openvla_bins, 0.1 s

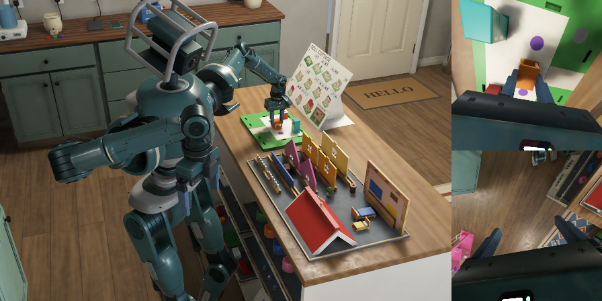R -61 112 1229, 3 84 54, 56 -46 69, 110. L 237 -134 2368, 2 84 54, -95 18 -25, 35. Base. Camera 1213, -2 -84 -54

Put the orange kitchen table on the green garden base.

128 128 128 128 128 128 255 128 128 128 127 129 128 106 128 128 128
